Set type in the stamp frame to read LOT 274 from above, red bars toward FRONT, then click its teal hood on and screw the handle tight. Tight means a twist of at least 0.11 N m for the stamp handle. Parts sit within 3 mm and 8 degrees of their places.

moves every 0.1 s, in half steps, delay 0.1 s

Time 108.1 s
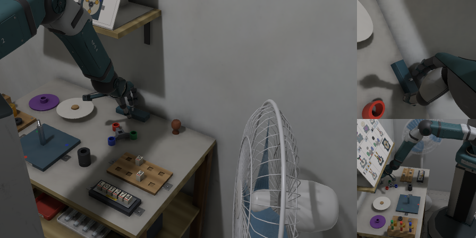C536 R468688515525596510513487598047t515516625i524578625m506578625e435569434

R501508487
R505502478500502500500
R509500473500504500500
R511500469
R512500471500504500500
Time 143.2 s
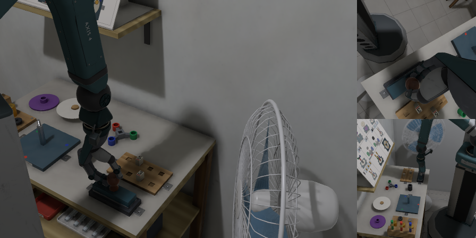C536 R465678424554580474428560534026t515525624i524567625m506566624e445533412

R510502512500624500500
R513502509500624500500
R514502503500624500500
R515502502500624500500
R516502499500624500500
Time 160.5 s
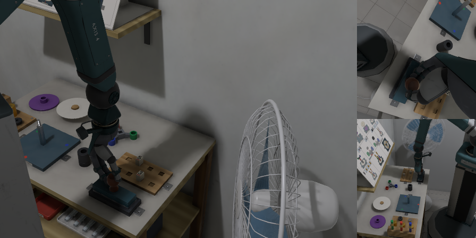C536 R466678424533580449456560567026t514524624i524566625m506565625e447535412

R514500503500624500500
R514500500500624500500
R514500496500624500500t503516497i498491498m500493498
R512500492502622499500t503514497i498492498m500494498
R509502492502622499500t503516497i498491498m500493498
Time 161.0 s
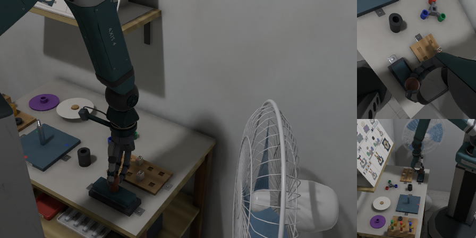C536 R467678424476579444531561573027t514524624i524566625m506565625e452537409

R507502489500622500500t504518495i498490497m500492497
R506502487500624500500
R502502485500624500500
R499500487500624500500
R496500486500622500500
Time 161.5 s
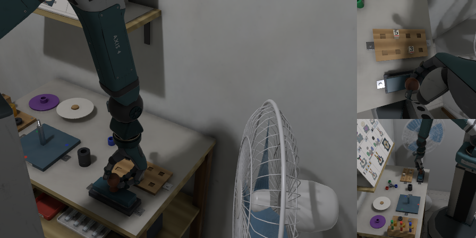C536 R467678423440580502580560498026t515524624i523566625m506564625e456535402

R491502486500622500500
R490502488500624500500
R487502491500624500500
R487502494500622500500
R486500497500622500500m500494498
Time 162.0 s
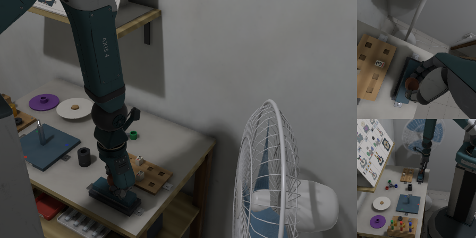C536 R466678422474580554535560429027t515523624i523566625m506564625e454533402

R484500501500624500500
R485502502500620500500
R488502503500596500500t502517496i499491497m500495498
R493502504500566500500t502518496i499490497m500494498
R497500502498534501500
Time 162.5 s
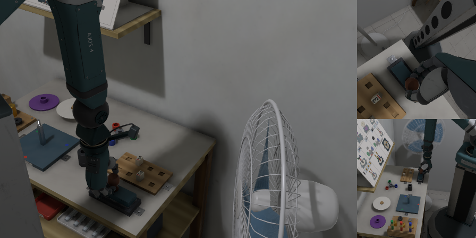C536 R465679422526579555466561428027t515523624i524566625m506564625e449532407

Rt503517496i499491497m500495498
R500502500500502500500t503515497i499492498m500496499
Rt503513497i499493498
hold
Rt502511498i499494499m500497499
Rt500504500i500498500m500499500
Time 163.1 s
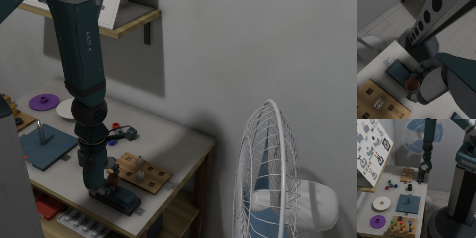C536 R465679422529580553462560430029t515522624i524566625m506565625e449532407

Rt500499500i500501500m500501500
Rt500497500i500503500m500503500
R501500502t500496500i500505500m500505500
Rt500493500i500509500m500511500
Rt500496500
Rt501499500
hold
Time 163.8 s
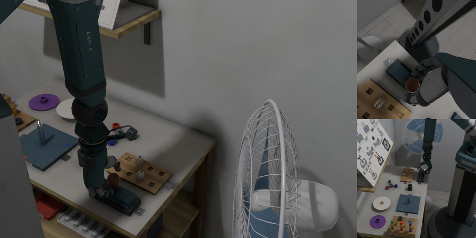C536 R465679422529580553462560430045t515516624i524576625m506576625e449532407

hold
R502500499500492500500t500501500i499500500
R505500497500452500500
R511498495500408500500
R515498498500382500500
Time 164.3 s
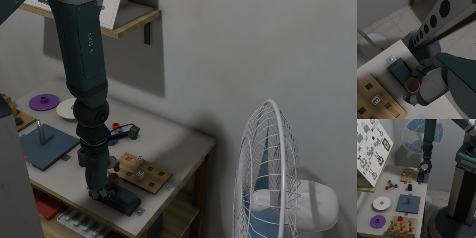C536 R466678422511580559486560421044t515517624i524576625m506577625e451532405

R514498500500378500500
R512500504500378500500
R511500507500376500500
R511500510500376500500
R509500511500376500500
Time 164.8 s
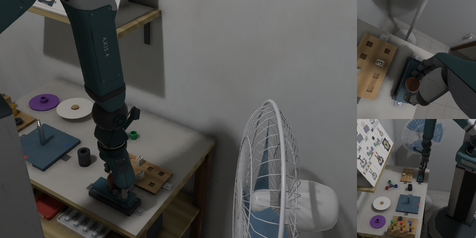C536 R467678423453580537563560451044t515517624i523576625m506577625e455533401

R506500513500376500500
R504500514500376500500
R501500513500378500500
R497500514500378500500
R494498513500376500500
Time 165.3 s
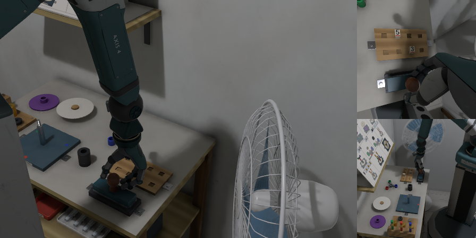C536 R467678424445580475573561532044t515517624i523576625m506577625e455536404

R490498511500376500500
R489500509500378500500
R487500506500378500500
R486500504500378500500
R484500501500376500500
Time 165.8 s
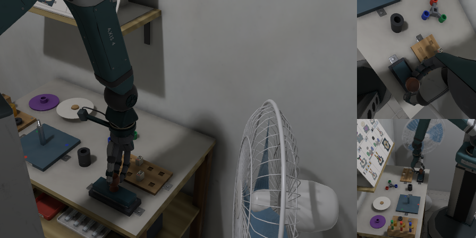C536 R466678424496580440505560580044t515517624i523576625m506577625e450536410

R486500497500378500500
R487500494500378500500
R489500493500378500500
R491500489500376500500
R492500488500376500500
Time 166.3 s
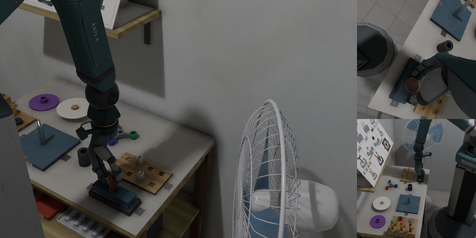C536 R465678424552580469432560542044t515517624i523576625m506577625e445534412

R496500486500376500500
R498500485500378500500
R500500486500382500500
R502500489500404500500
R503500493500432500500
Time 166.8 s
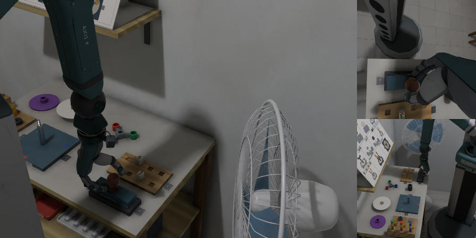C536 R465678423555580524427560469044t515517624i523576625m506577625e445533411

R502500496500464500500
hold
hold
hold
Rt500505500i500495500m501495500
hold
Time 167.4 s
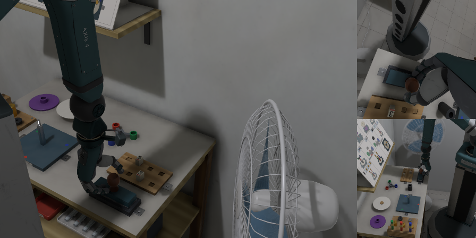C536 R465678423549580536436560453042t515518624i523575625m506576625e446532409

Rt500505500
Rt500504500i500496500m500495500
Rt500499500i500496500m500495500
Ri500496500
Ri500496500m500495500
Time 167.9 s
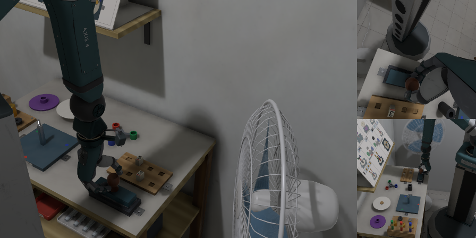C536 R465678423549580536436560453032t515521624i523568625m507568625e446532409

Ri500496500m500495500
Ri501500500m500498500
Rt501512498i500496499m499496498
Rt502523494i499492497m499492496
Rt502530491i498487496m499488495
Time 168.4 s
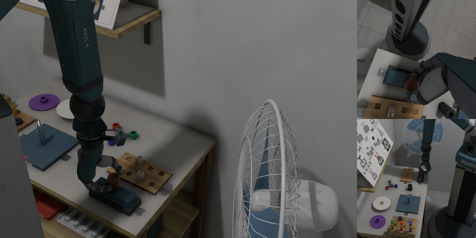C536 R465678423549580536436560453028t515523624i524566625m506565625e446532409

R499500503500524500500t502527492i498487496
R496500509500570500500t501522494i498488497m500490496
R497502514500606500500
R498502515500620500500
R502502515500622500500t503525493i498487496m500488496
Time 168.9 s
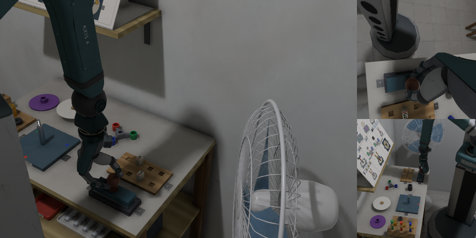C536 R465678424560580500420560500026t514524624i524565625m506565625e445533412

R506502513500622500500t504528491i498486495m499487495
R508502512500622500500t504531489i498484495m499485494
R511504510500622500500
R514504508500622500500i497485495m500486494
R514504503500622500500
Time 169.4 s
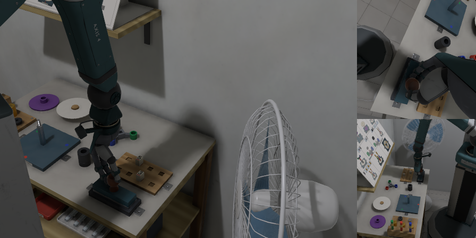C536 R466679425528580447462560570026t514524624i525564625m506564625e447536412

R514504500500622500500
R514504496500622500500
R515506493500622500500
R512506490500622500500
R509506487500622500500
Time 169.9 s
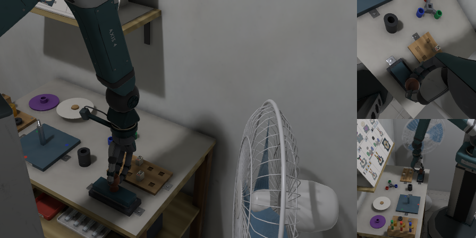C536 R467679424467580449544560567026t514523624i524564625m506564624e453537407

R508506486500622500500
R504506483500622500500
R501506483500622500500t505532489
R496506483500622500500
R493506485500622500500
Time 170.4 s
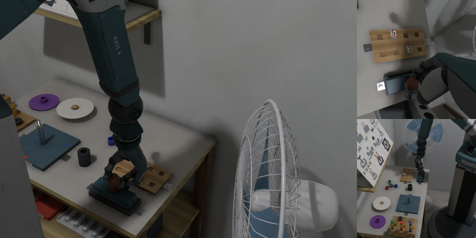C536 R467679423440580505580560493026t514523624i524564625m506564624e456535402

R491506486500612500500
R491506489500594500500
R490506492500578500500
R490506495500570500500t508533489m499487495
R491506496498562501500
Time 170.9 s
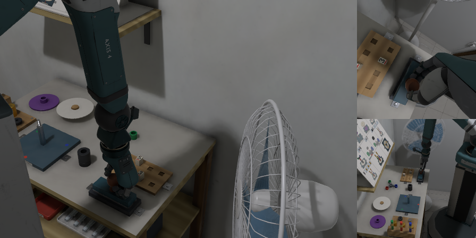C536 R467679422463580547550560438025t510524624i524564625m506565624e455533401

R489506498498556501500
R492506498498542501500t512532489
hold
R497504502500506500500t515532489i497486495
hold
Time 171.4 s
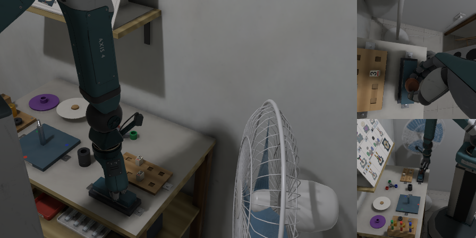C536 R466679422478580556530560426024t509524623i524564625m506563624e454533402

hold
R498506501t508517497i498492498m500494498
Rt499500500i500499500m500501500
Rt499498500i500502500m500503500
Rt499497499i500504500m500505500
Rt502492500i500512500m500512501
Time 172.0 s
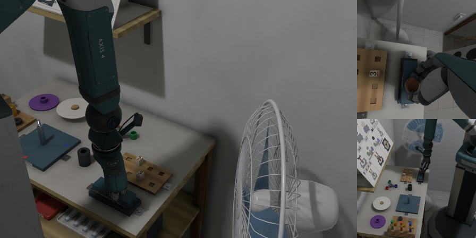C536 R466679422478580556530560426029t508522624i524566625m506565624e454533403

Rt505485500i500518500m500517501
Rt506489501i500514500
Rt504495501
Rm501503500
Rt501501500
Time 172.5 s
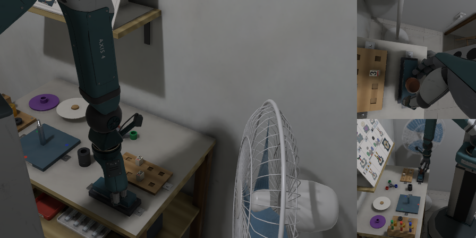C536 R466680422478580556530560426057t514510625i524581625m506583625e454533403

R500488500t501501500i500503500
R500468500
R494442502500498500500
R482420505500496500500i500499500
R455418512500488500500i500499500
R424438518500478500500
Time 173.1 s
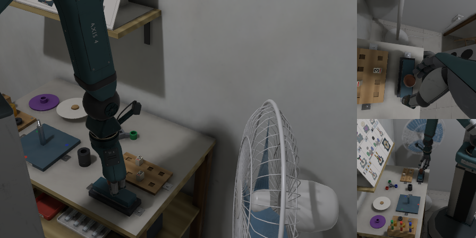C536 R464667423477580556532560427058t515511624i524583625m507583625e444521397

R407458521498472501500
R408468523498470501500
R431478518500476500500
R465490508
hold
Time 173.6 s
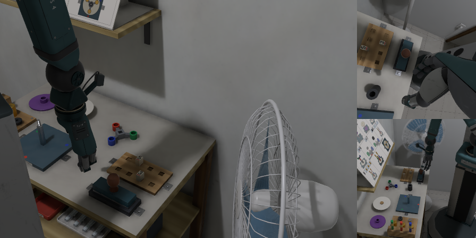C536 R443657427465580549546560435057t515510624i524583625m507583625e431513397

hold
R500500500
hold
hold
R498500501
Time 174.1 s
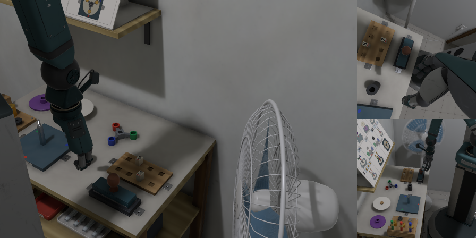C536 R443657427465580549546560435057t515510624i524583625m507583625e431513397

hold
hold
hold
hold
hold
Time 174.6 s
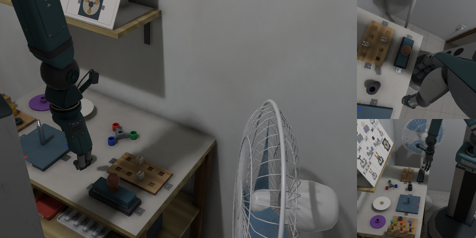C536 R443657427465580549546560435057t515510624i524583625m507583625e430513397

hold
hold
hold
hold
hold
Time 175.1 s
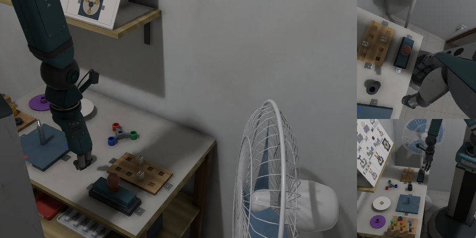C536 R443657427465580549546560435057t515510624i524583625m507583625e430513397

done
